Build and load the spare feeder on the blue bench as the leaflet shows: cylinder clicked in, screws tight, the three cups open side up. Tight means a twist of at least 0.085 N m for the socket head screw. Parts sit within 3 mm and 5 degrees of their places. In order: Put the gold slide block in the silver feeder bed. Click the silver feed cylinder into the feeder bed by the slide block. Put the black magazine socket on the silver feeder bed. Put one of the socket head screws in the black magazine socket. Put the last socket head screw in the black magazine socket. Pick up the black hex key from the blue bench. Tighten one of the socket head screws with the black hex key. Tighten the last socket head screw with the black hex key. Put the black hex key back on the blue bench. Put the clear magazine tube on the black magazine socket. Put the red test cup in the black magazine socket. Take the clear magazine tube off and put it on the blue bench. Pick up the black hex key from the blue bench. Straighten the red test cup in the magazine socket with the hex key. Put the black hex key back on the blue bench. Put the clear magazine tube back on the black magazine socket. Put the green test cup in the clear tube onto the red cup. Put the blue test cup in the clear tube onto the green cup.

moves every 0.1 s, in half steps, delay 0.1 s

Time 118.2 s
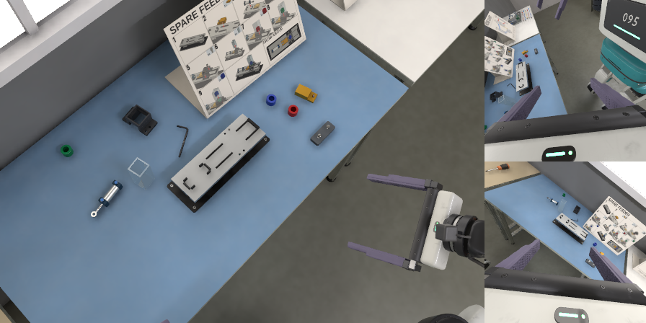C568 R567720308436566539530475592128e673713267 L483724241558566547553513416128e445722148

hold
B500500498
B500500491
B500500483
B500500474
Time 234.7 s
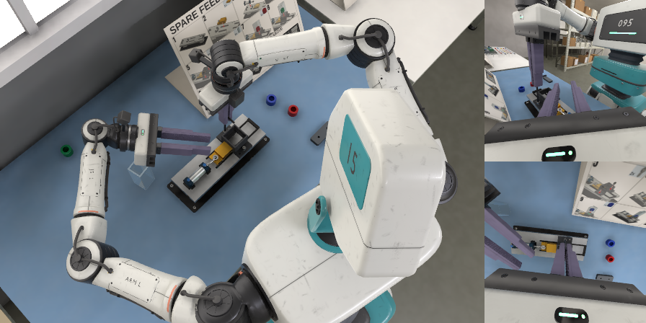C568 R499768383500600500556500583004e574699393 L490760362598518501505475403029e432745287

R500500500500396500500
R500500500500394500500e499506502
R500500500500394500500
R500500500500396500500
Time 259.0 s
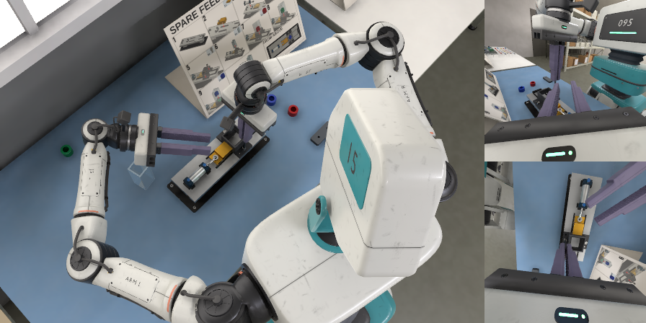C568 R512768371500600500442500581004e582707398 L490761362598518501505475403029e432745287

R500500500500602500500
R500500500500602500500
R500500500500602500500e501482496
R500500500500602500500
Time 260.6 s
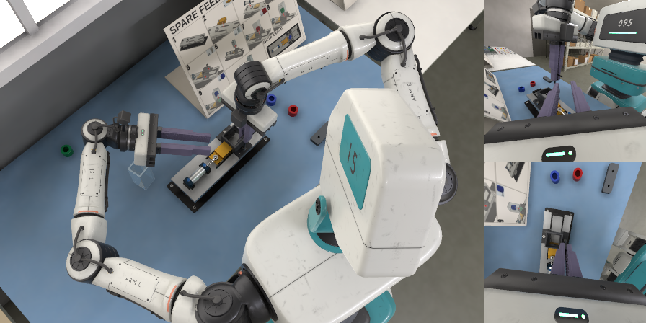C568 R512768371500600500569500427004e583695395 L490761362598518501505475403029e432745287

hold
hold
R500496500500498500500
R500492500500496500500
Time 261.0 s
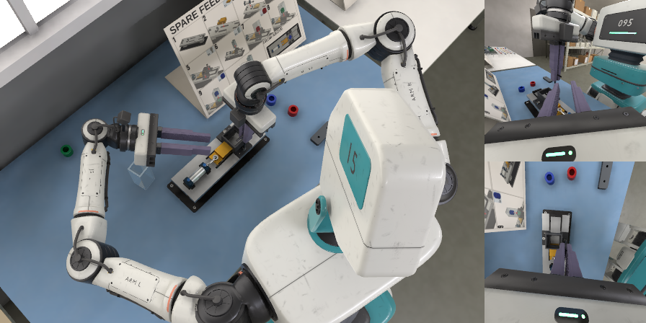C568 R512768371500600500568500427004e583695395 L490761362598518501505475403029e432745287

R500490500500492500500
R500494500500482500500
R500498500500448500500e498502499
R500500500500412500500
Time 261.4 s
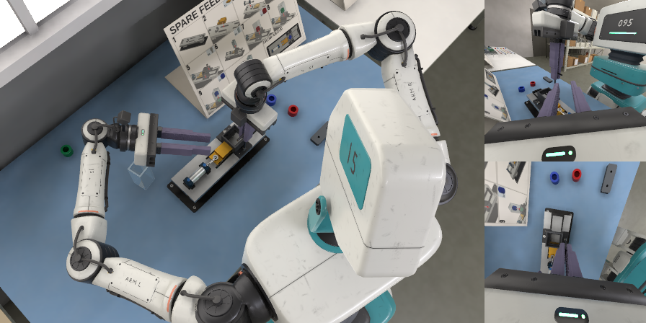C568 R512767371500600500582500442004e583695395 L490761362598518501505475403029e432745287

R500500500500398500500
R499500502500396500500
R499502502500396500500
R500500500502396501500
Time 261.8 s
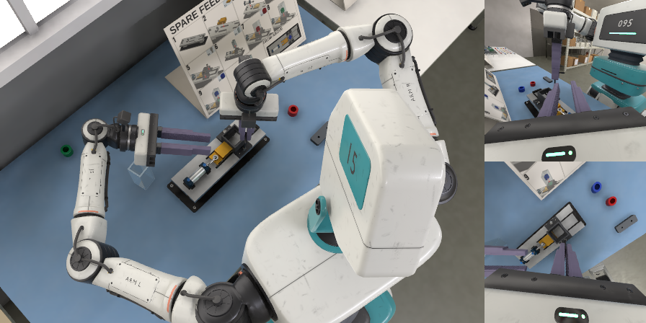C568 R512767371500600500598500518004e583699396 L490760362598518501505475403029e432745287

R500500500502394501500
R500500500500394500500
R500502500500396500500
R500500500500396500500e499508502
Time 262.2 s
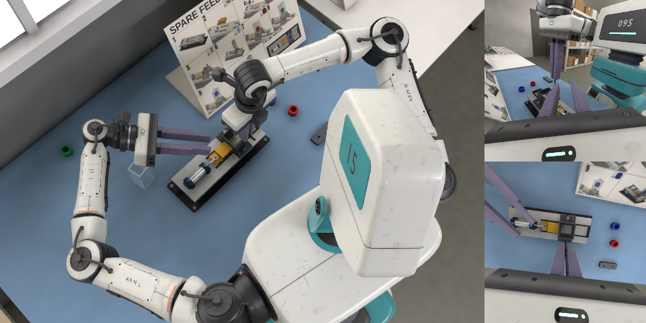C568 R512767371500600500555500584004e583703397 L490761362598518501505475403029e432745287

R500500500500394500500
R500500500500394500500
R500500500500396500500
R500500500500396500500
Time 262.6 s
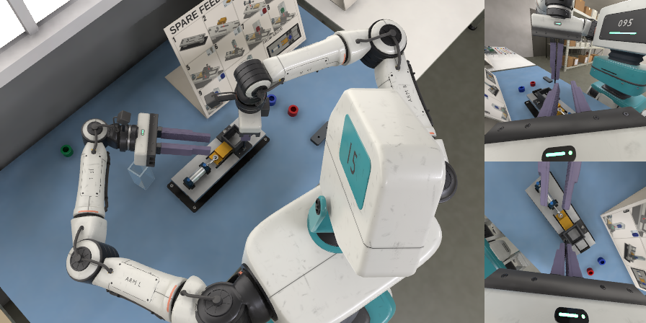C568 R512767371500600500477500597004e582705397 L490761362598518501505475403029e432745287

R500500500500394500500
R500500500500394500500
R500500500500396500500
R500500500501396498500
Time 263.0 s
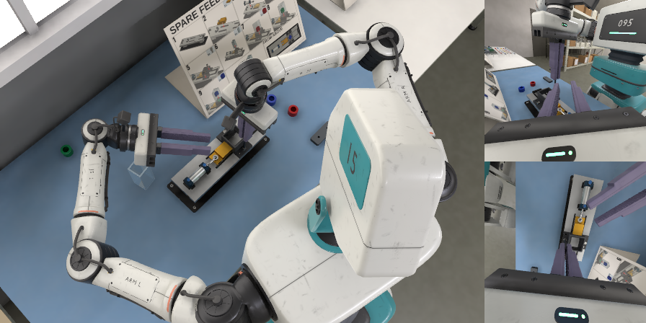C568 R512767371500600500413500550004e582709398 L490761362598518501505475403029e432745287

R500500500501396498500e498500499
R500500500500394500500
R500500500500394500500
R500500500500396500500
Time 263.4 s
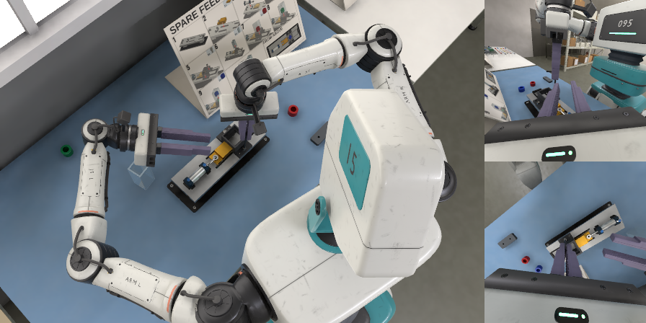C568 R512767371500600500404500472004e581710398 L490760362598518501505475403029e432746287

R500500500500396500500
R500500500500394500500
R500500500500394500500
R500500500502402501500
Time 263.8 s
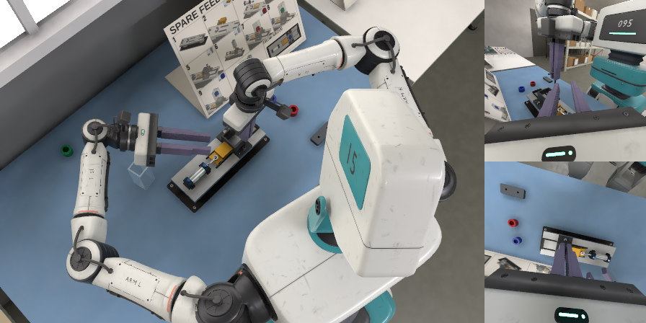C568 R512767371500600499455500411004e581712398 L490760362598518501505475403029e432746287

R500500500502440501500
hold
R498500499500498500500
hold
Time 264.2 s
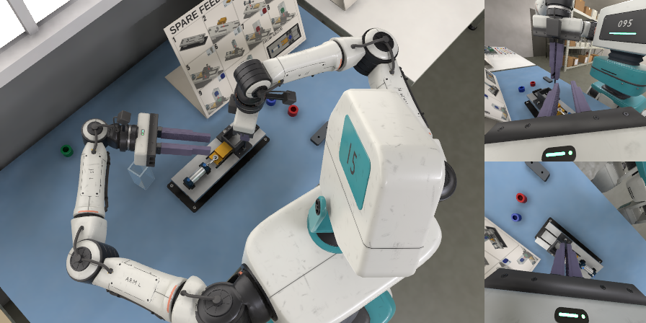C568 R512767371500600500480500402004e581713398 L490761362598518501505475403029e432746287

hold
R501500498
R501502498
R501504498
R500504500
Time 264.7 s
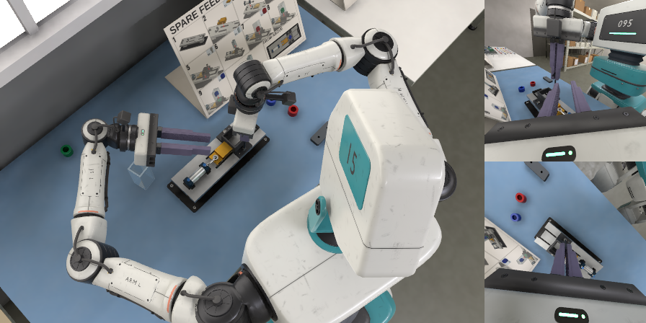C568 R512767370500600500479500402004e581713398 L490761362598518501505475403029e432746287

R500506500500498500500
R500506500
R500506500
R500502500
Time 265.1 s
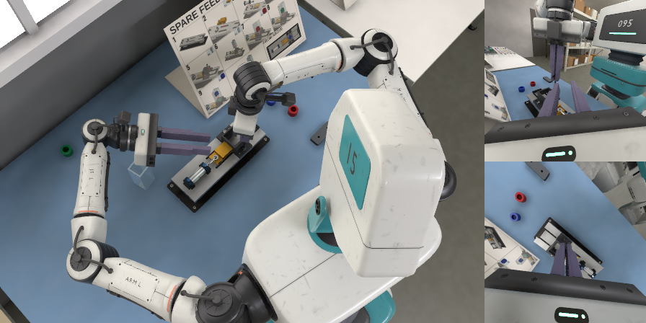C568 R512768371500600500480500402004e581714398 L490760362598518501505475403029e432746287

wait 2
R500502500500546500500
R500500500500592500500
R500500500498606499500e506486500
R500500500497606501500
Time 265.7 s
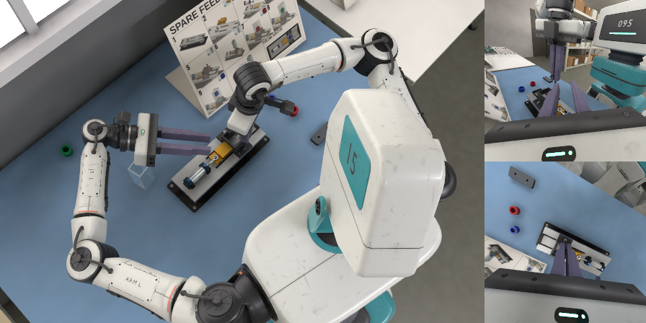C568 R512768371500600500440500420004e581712398 L490761362598518501505475403029e432746287

R500500500500606500500
R501500498500606500500
R500500500500606500500
R500500500498606499500
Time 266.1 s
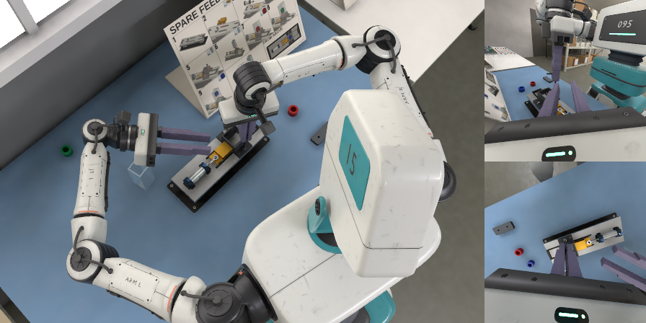C568 R512768371500600500401500490004e582710398 L490760362598518501505475403029e432746287

R500500500498606499500
R501500498500606500500
R501500498500606500500
R501500498499606502500
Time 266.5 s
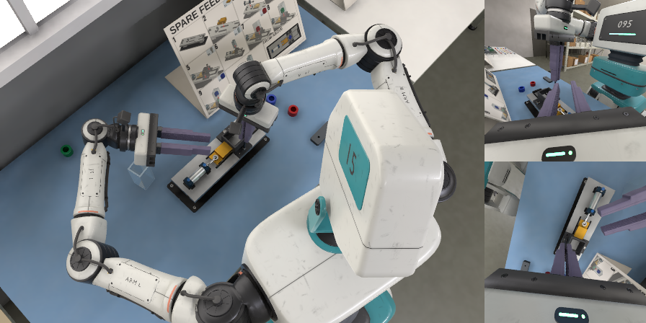C568 R512768371500600500425500566004e582708398 L490760362598518501505475403029e432746287

R500500500499606502500
R500500500498606499500
R498500499498608499500
R500500500500606500500e501482498
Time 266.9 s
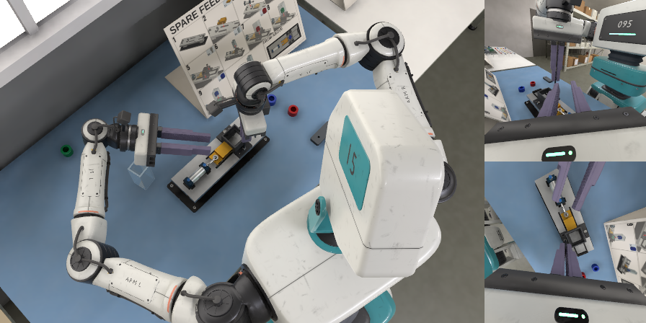C568 R512768371500600500497500600004e582706397 L490761362598518501505475403029e432746287

R500500500500606500500
R500500500500606500500
R500500500500606500500
R500500500500606500500
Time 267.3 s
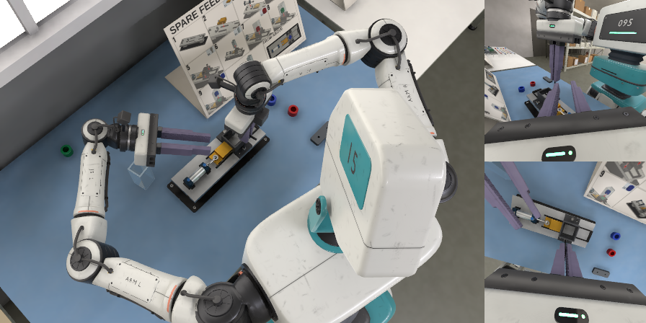C568 R512768371500600500571500571004e582703397 L490761362598518501505475403029e432745287

R500500500500606500500
R500500500500606500500
R500500500500606500500e500478494
R500500500500608500500
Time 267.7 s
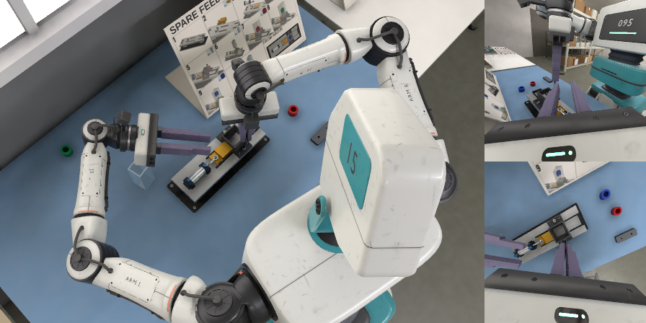C568 R512768371500600500600500497004e583700396 L490761362598518501505475403029e432745287

R501500498500608500500
R500500500500598500500
R500500500500560500500
hold
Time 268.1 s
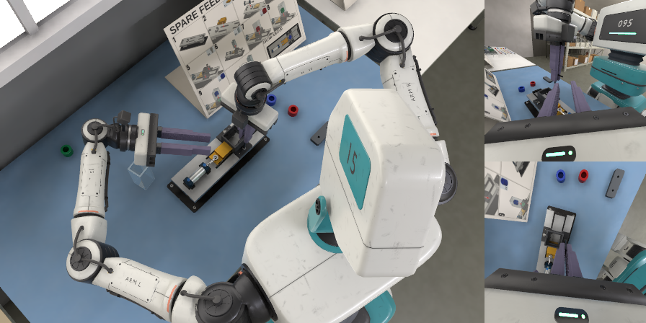C568 R512768371500600500571500429004e583697395 L490760362598518501505475403029e432745287

hold
R500500500500500500500
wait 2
R500496500
R500492500500496500500
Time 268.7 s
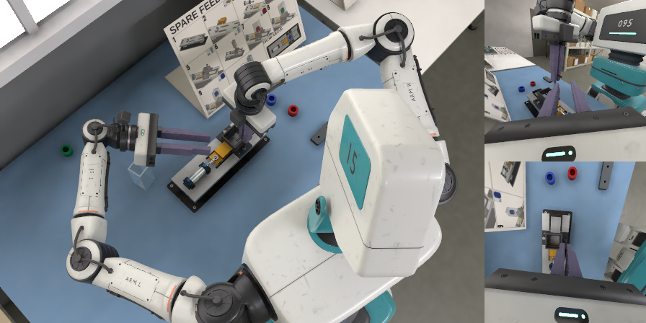C568 R512768371500600500568500427004e583696395 L490761362598518501505475403029e432745287

R500490500500492500500
R500494500500482500500
R500498500500448500500
R500500500500412500500
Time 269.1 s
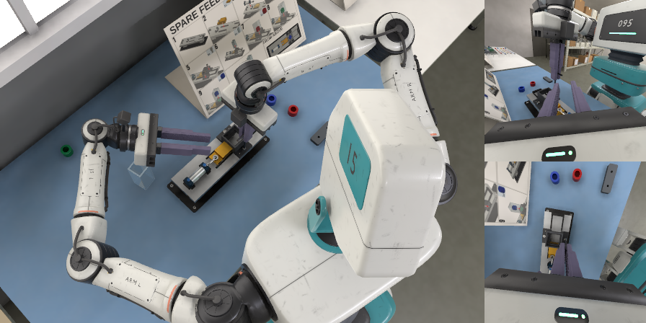C568 R512767370500600500582500443004e583697396 L490760362598518501505475403029e432745287

R500500500500398500500
R500500500500396500500
R500502500500396500500
R500500500502396501500
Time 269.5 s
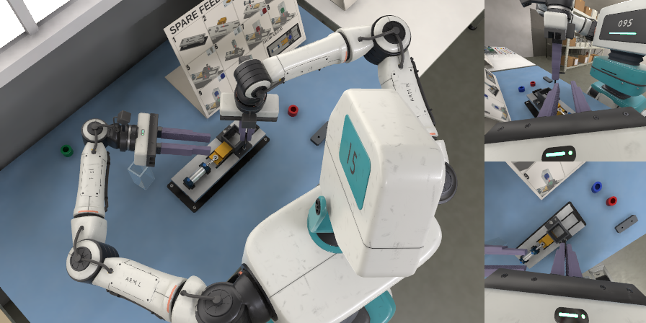C568 R512767370500600500598500519004e583701397 L490761362598518501505475403029e432745287

R500500500502396501500
R498500499500394500500
R500500500500394500500
R500500500500396500500e497508501
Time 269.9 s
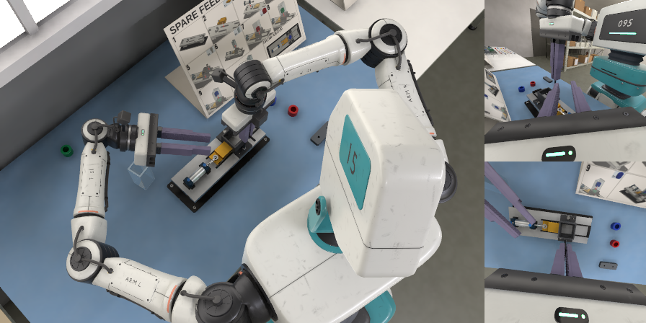C568 R512767370500600500554500584004e582705397 L490761362598518501505475403029e432745287

R500500500500396500500
R500500500500394500500
R500500500500394500500
R500500500500396500500
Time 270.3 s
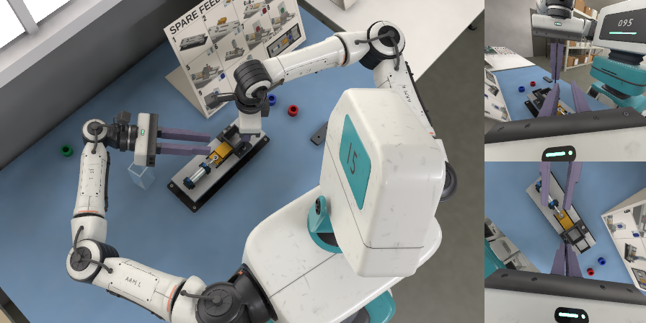C568 R512767370500600500476500597004e582707398 L490761362598518501505475403029e432745287

R500500500500396500500
R500500500500394500500
R500500500500394500500
R500500500500396500500e500500500
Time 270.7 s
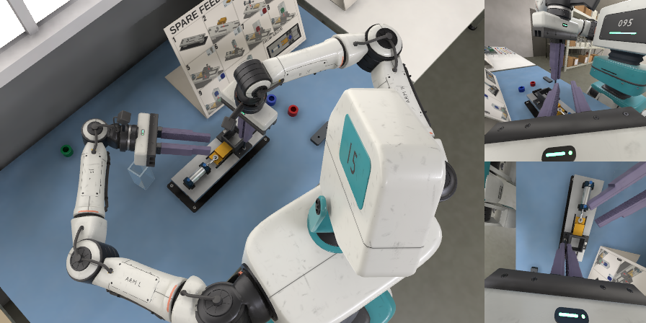C568 R512767370500600499413500550004e582710398 L490761362598518501505475403029e432745287

R500500500502396501500
R500500500502396501500
R500502500501394498500
R500500500501394498500
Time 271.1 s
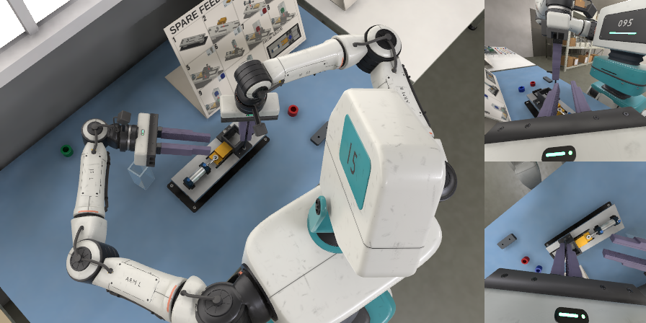C568 R512767371500600500404500471004e581711398 L490760362598518501505475403029e432745287

R500500500500396500500
R500500500500396500500
R500500500500394500500
R500500500500402500500
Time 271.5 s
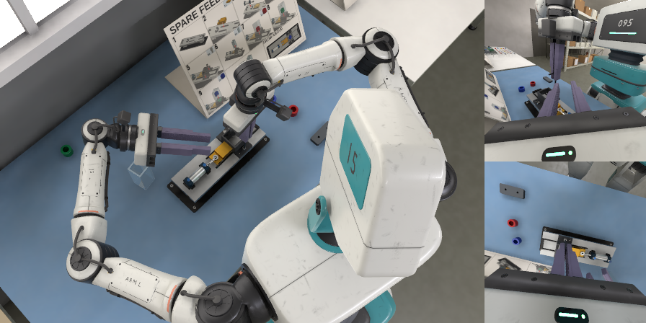C568 R512767370500600500455500411004e581713398 L490760362598518501505475403029e432745287

R500500500500440500500
hold
R500500500502496501500
hold
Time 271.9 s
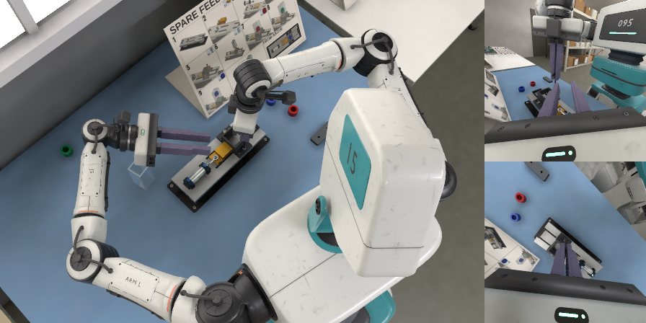C568 R512767370500600500480500402004e581714398 L490761362598518501505475403029e432745287

hold
hold
R500502500
R500504500
R500504500
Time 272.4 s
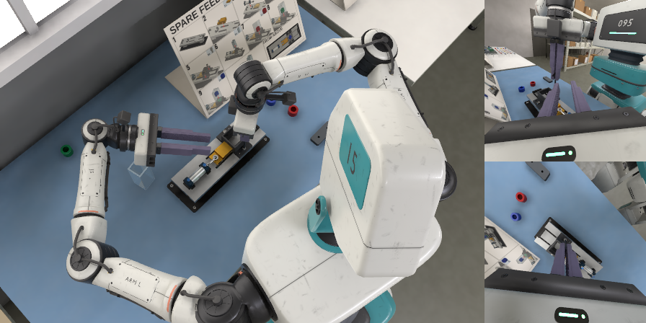C568 R512768371500600500480500402004e581714398 L490761362598518501505475403029e432745287

R500506500
R500506500
R500504500
hold
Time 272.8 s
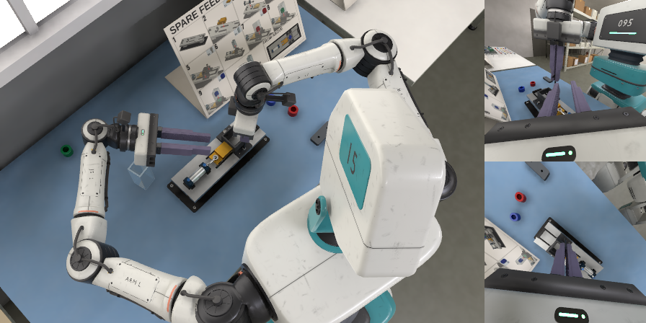C568 R512769371500600500480500402004e581714398 L490760362598518501505475403029e432745287

hold
R500502500498546499500
R500500500498592499500
R500500500500604500500
R500500500500606500500e504486500
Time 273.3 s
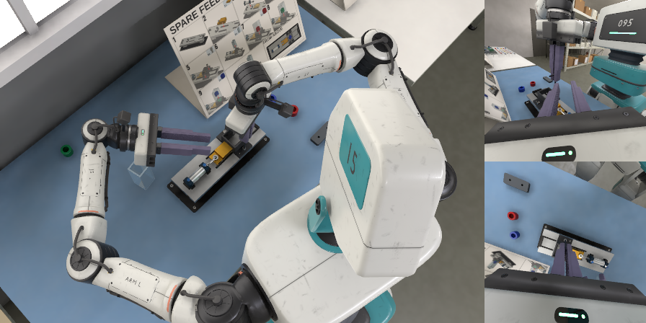C568 R512769371500600500432500426004e581714398 L490761362598518501505475403029e432745287

R500500500500606500500
R500500500500606500500
R500500500500606500500
R500500500500606500500
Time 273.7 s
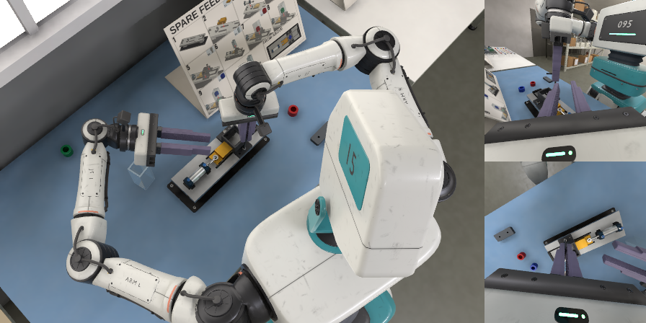C568 R512769371500600500400500499004e581711398 L490760362598518501505475403029e432746287

R500500500500606500500
R500500500499606502500
R500500500499606502500
R500500500500606500500
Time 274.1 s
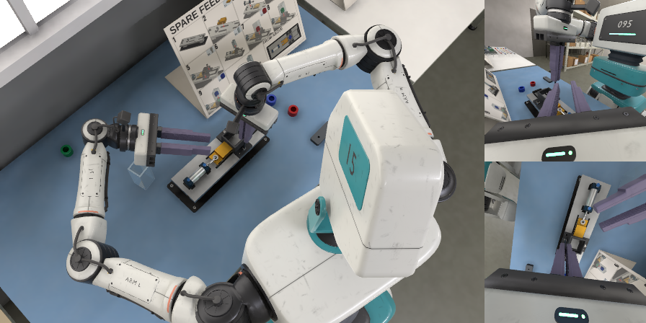C568 R512769371500600500431500573004e582710398 L490760362598518501505475403029e432746287

R500500500500606500500
R500500500500606500500
R500500500499606502500
R500500500500606500500e503484499
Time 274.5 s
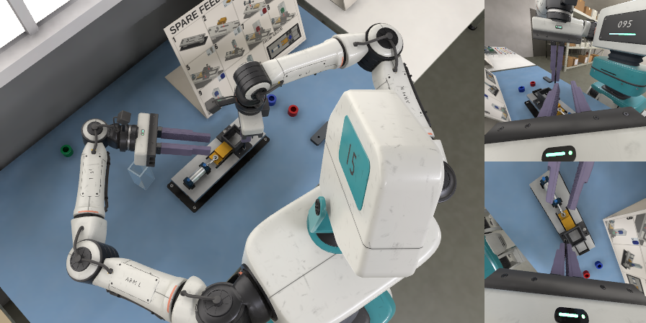C568 R512769371500600500506500600004e582708398 L490761362598518501505475403029e432746287

R500500500500608500500
R500500500500608500500
R500500500500606500500
R500500500500606500500
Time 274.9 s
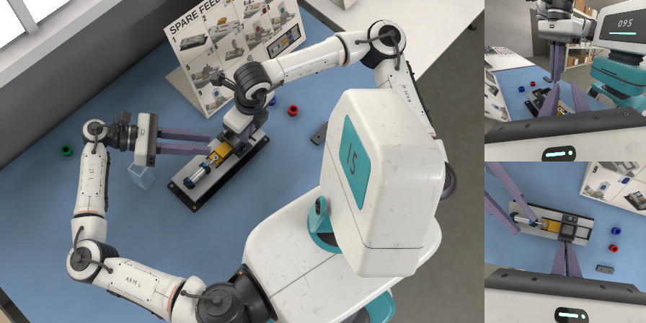C568 R512769371500600500577500563004e582705397 L490761362598518501505475403029e432746287

R500500500500606500500
R500500500500606500500
R500500500500606500500
R500500500500606500500e501480496
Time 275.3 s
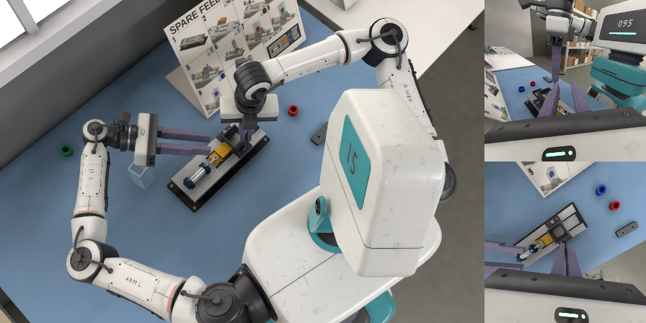C568 R512769371500600500599500487004e583702397 L490761362598518501505475403029e432746287

R500500500500606500500
R500500500500600500500
R500500500500562500500
hold
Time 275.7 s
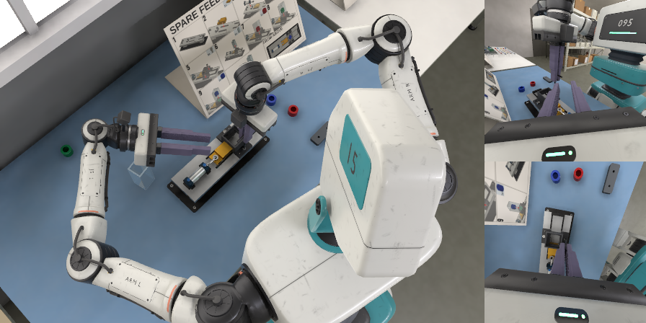C568 R512769371500600500569500428004e583699396 L490761362598518501505475403029e432745287

hold
R500500500500500500500
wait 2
R500496500500498500500
R500492500500496500500
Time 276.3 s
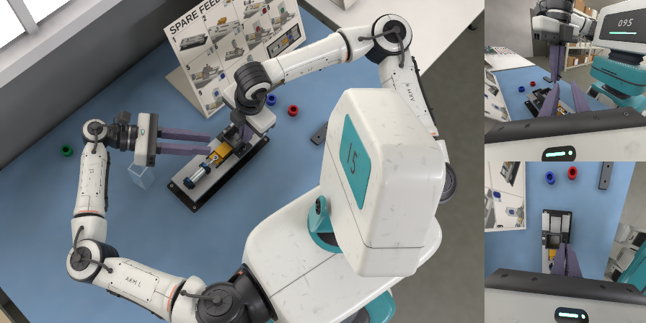C568 R512769371500600500568500427004e583699396 L490761362598518501505475403029e432745287

R500490500500492500500
R500494500500482500500
R500498500500448500500
R500500500501412498500
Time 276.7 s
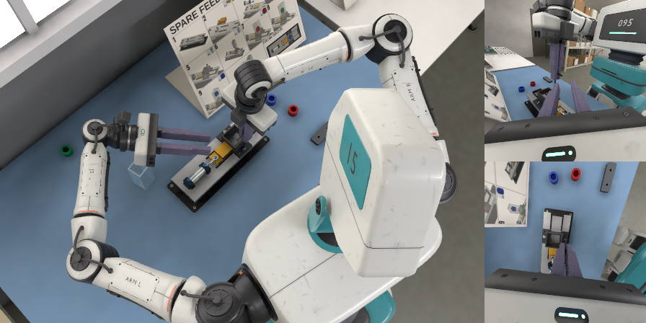C568 R512767371500600500578500437004e583699396 L490760362598518501505475403029e432745287

R500500500500398500500
R500500500500396500500
R502502501502396501500
R500500500502396501500
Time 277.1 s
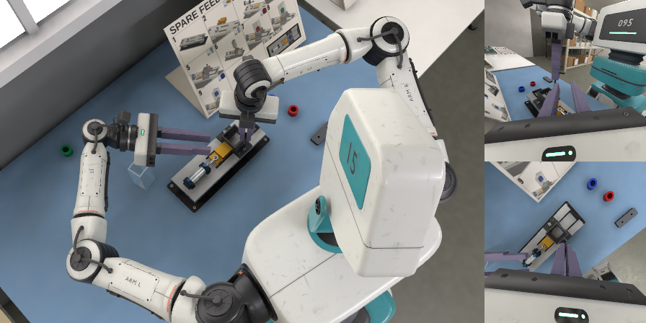C568 R512767371500600500600500509004e583703397 L490760362598518501505475403029e432745287

R500500500500396500500
R498500499500394500500
R500500500500394500500
R500500500500396500500
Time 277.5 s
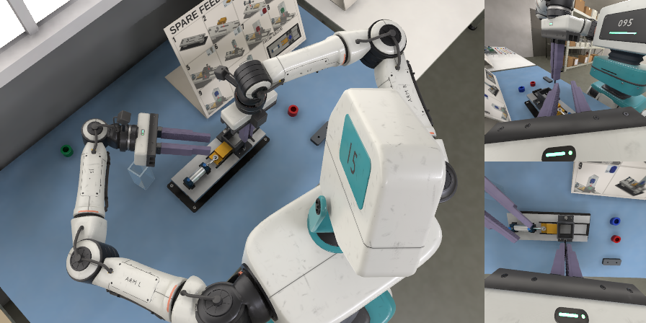C568 R512767371500600500562500579004e582706398 L490761362598518501505475403029e432745287

R500500500500396500500e500502500
R500500500500394500500
R500500500500394500500
R500500500500396500500
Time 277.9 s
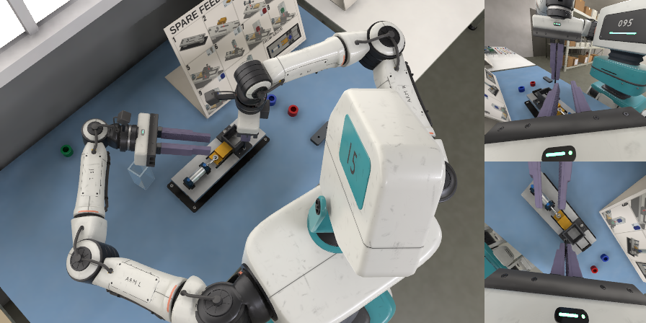C568 R512767370500600500486500599004e582708398 L490761362598518501505475403029e432745287

R500500500500396500500
R500500500500394500500
R500500500501394498500
R500500500501396498500
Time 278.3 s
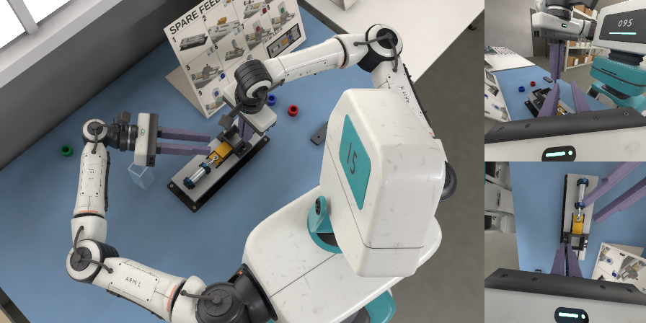C568 R512767371500600500418500558004e582710398 L490760362598518501505475403029e432745287

R500500500500396500500
R500500500500396500500
R500500500500394500500
R500502500500394500500
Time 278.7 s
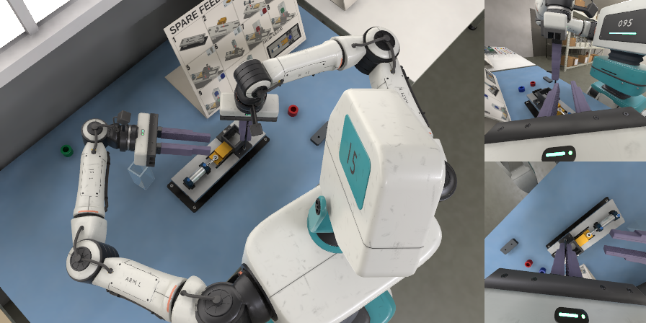C568 R512767371500600500402500481004e581713398 L490760362598518501505475403029e432745287

R500500500500396500500
R500500500500396500500
R500500500502394501500e500500500
R500500500502402501500
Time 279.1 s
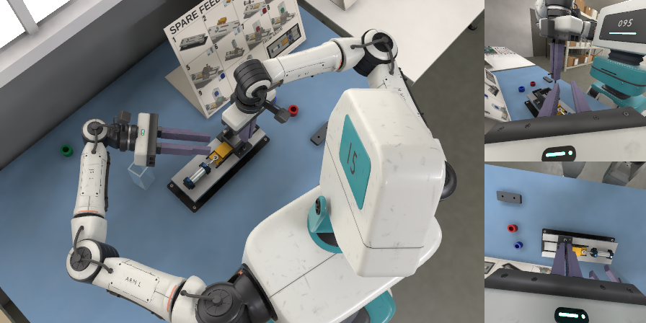C568 R512767371500600500446500416004e581714398 L490760362598518501505475403029e432745287

R500500500500440500500
hold
hold
R500500500500500500500
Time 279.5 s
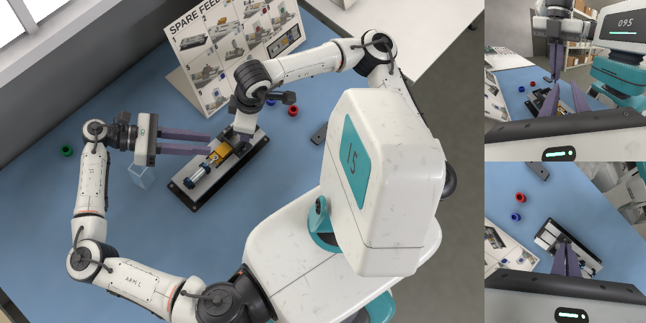C568 R512767371500600500480500402004e581714398 L490761362598518501505475403029e432745287

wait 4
R500502500
R500504500
R500506500
R500508500
hold
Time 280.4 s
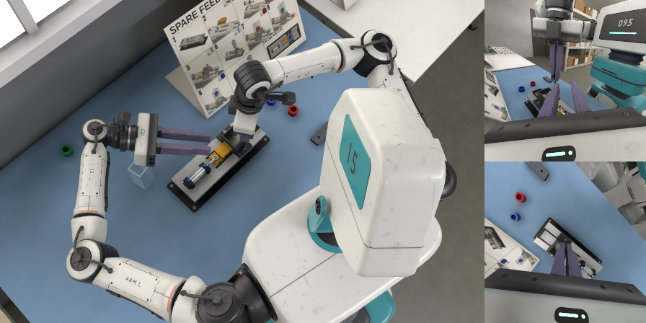C568 R512769371500600500480500402004e581715398 L490760362598518501505475403029e432745287

hold
R500502500500544500500
R500500500500590500500
R500500500500606500500
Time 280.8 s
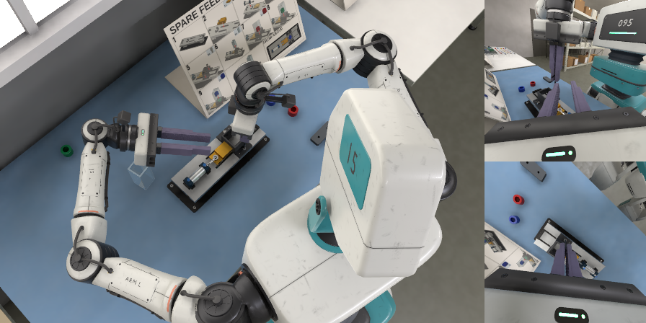C568 R512769371500600500458500409004e581714398 L490760362598518501505475403029e432745287

R500500500500606500500
R500500500500606500500
R500500500500606500500
R500500500500606500500
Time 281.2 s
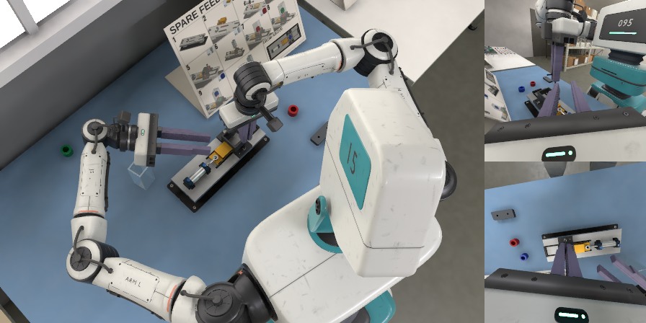C568 R512769371500600500405500469004e581713398 L490761362598518501505475403029e432745287

R500500500500606500500e506486500
R500500500499606502500
R500500500499606502500
R500500500500606500500
